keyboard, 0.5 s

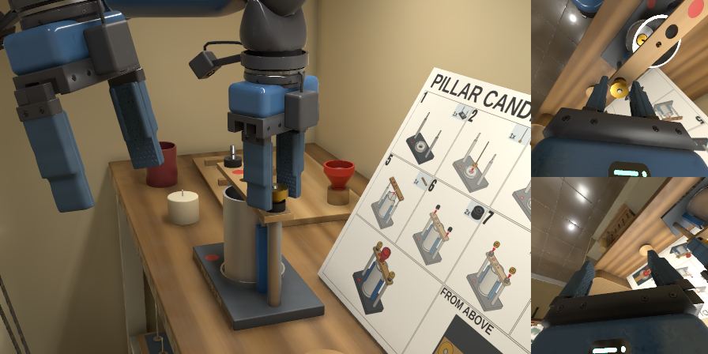R -125 172 523, 24 97 -6, 37 -3 93, 94. L 9 251 696, 0 100 0, 64 0 77, 40. Base. Camera 1254, 0 32 95, 100 0 0

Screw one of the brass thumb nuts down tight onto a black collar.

L> r1 q64
